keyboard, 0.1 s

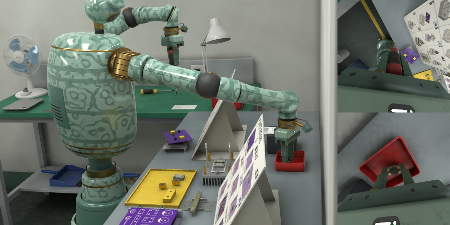R 372 725 1727, -1 100 -1, -60 -1 -80, 37. L -14 434 2216, -1 100 0, 56 1 -83, 29. Base. Camera 754, -2 29 96, 100 8 0

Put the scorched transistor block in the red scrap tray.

R> f1 x10 L> x9
